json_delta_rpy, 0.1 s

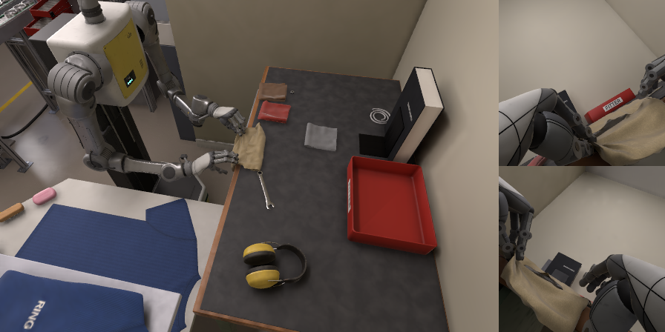R 535 -180 907, 84 27 -47, 46 9 88, 88, tips 10 -1 134, 25 103 136, 7 103 136, -12 103 132. L 550 -18 934, 71 -32 -63, -62 16 -77, 0, tips 17 -43 135, 29 -52 135, 8 -54 136, -11 -48 129. Base. Camera 761 -887 1820, -12 61 -78, 98 19 -1

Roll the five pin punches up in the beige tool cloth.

{"right": {"position": {"x": 0.4, "y": 2.7, "z": -0.6}, "rotation": {"roll": 0.2, "pitch": -0.3, "yaw": 0.0}, "grip": 0.86, "thumb": {"thumb_x": 0.1, "thumb_y": -1.2, "thumb_z": 0.0}, "index": {"index_x": 0.1, "index_y": 1.1, "index_z": 0.1}, "middle": {"middle_x": 0.0, "middle_y": 2.8, "middle_z": 0.0}, "ring": {"ring_x": 0.0, "ring_y": 1.9, "ring_z": 0.1}}}
